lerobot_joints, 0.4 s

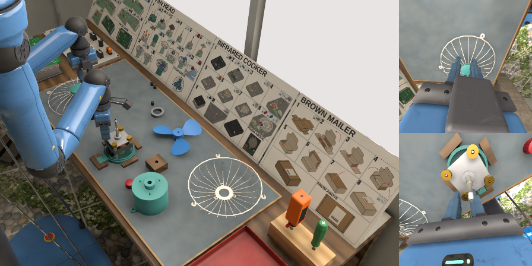R joints -35 -3 105 0 -103 -117, 354 -21 104, 0 0 -100, -46 -89 0, 24. L joints 2 -1 112 0 -110 -100, 420 228 149, 0 0 -100, -99 14 0, 24. Torso joints 775. Base. Camera -72 -1022 1131, 46 55 -70, 78 -62 3
{"right_j1.pos": -35.4, "right_j2.pos": -3.0, "right_j3.pos": 105.4, "right_j4.pos": 0.0, "right_j5.pos": -102.5, "right_j6.pos": -117.1, "right_grip.pos": 25, "left_j1.pos": 2.3, "left_j2.pos": -1.2, "left_j3.pos": 111.8, "left_j4.pos": 0.2, "left_j5.pos": -110.4, "left_j6.pos": -100.0, "left_grip.pos": 26, "t1.pos": 774.9, "forward.pos": 0.0, "left.pos": 0.0, "turn_left.pos": 0.0}

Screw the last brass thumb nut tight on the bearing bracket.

{"right_j1.pos": -35.4, "right_j2.pos": -2.9, "right_j3.pos": 105.4, "right_j4.pos": -0.1, "right_j5.pos": -102.6, "right_j6.pos": -153.0, "right_grip.pos": 0, "left_j1.pos": 2.3, "left_j2.pos": -1.2, "left_j3.pos": 111.8, "left_j4.pos": 0.2, "left_j5.pos": -110.4, "left_j6.pos": -100.0, "left_grip.pos": 26, "t1.pos": 774.9, "forward.pos": -0.2, "left.pos": 0.0, "turn_left.pos": 0.0}
